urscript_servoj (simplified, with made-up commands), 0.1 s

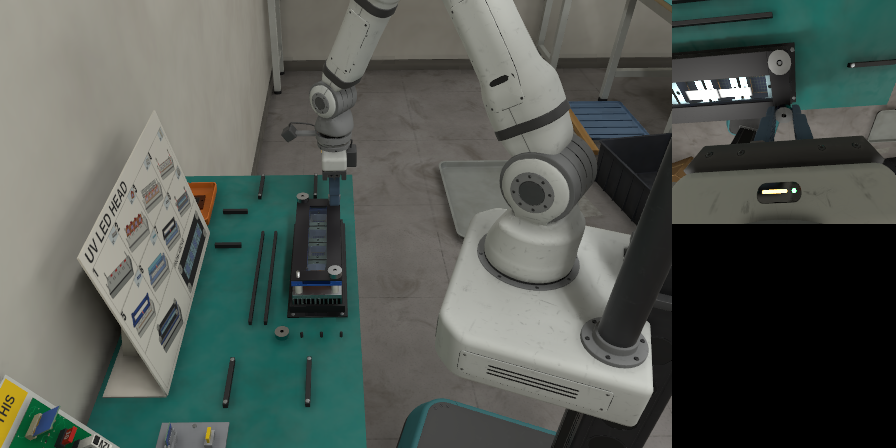R joints 17 29 126 0 25 140, 457 -125 896, 0 0 -100, 38 -93 0, 23. Torso joints 541. Base. Camera 86 811 1600, 29 -74 -61, -93 -36 -1
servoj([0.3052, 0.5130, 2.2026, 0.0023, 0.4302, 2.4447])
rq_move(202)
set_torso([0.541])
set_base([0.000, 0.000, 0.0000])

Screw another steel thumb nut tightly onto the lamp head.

servoj([0.3044, 0.5134, 2.2025, -0.0016, 0.4300, 2.1955])
rq_move(168)
set_base([0.000, 0.000, -0.0001])
